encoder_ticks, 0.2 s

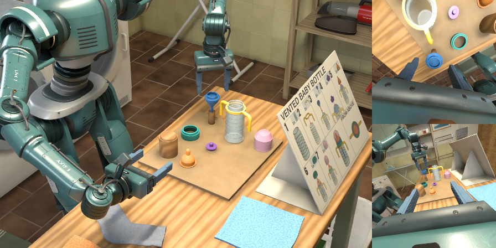R joints 74 54 -98 54 1 88 -111, 523 -278 1052, 1 100 -7, 100 -1 -1, 80. L joints 115 37 -122 109 105 -69 19, 427 155 1022, 0 -1 -100, -71 -70 1, 74. Torso joints 457. Base. Camera 1260 -1218 1951, -47 69 -55, 83 56 0
2894,2658,936,2662,2062,3048,780,80,3361,2466,659,3293,3244,1267,2262,74,457,0,0,2048

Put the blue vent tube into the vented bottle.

2894,2658,936,2663,2062,3047,780,80,3354,2466,656,3294,3236,1274,2266,48,457,0,0,2048
